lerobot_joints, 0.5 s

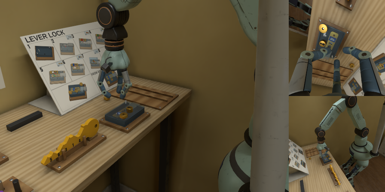R joints -13 21 108 -2 43 9, 441 108 95, 0 1 -100, 100 10 0, 37, tips 0 -26 146, 23 13 147, -23 13 147. Torso joints 278. Base. Camera -184 575 442, 66 -63 -42, -69 -72 0
{"j1.pos": -13.1, "j2.pos": 21.4, "j3.pos": 107.9, "j4.pos": -1.7, "j5.pos": 43.1, "j6.pos": 8.7, "grip.pos": 26, "thumb_x.pos": 0.0, "thumb_y.pos": -26.0, "thumb_z.pos": 146.0, "index_x.pos": 23.2, "index_y.pos": 13.2, "index_z.pos": 147.0, "middle_x.pos": -22.8, "middle_y.pos": 13.0, "middle_z.pos": 146.5, "t1.pos": 277.6, "forward.pos": 0.0, "left.pos": 0.0, "turn_left.pos": 0.0}

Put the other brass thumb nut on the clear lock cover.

{"j1.pos": -10.6, "j2.pos": 25.4, "j3.pos": 100.5, "j4.pos": -1.8, "j5.pos": 46.4, "j6.pos": -39.3, "grip.pos": 26, "thumb_x.pos": 0.0, "thumb_y.pos": -26.1, "thumb_z.pos": 146.0, "index_x.pos": 23.1, "index_y.pos": 13.3, "index_z.pos": 147.0, "middle_x.pos": -22.7, "middle_y.pos": 13.0, "middle_z.pos": 146.5, "t1.pos": 277.6, "forward.pos": -0.1, "left.pos": 0.1, "turn_left.pos": 0.0}
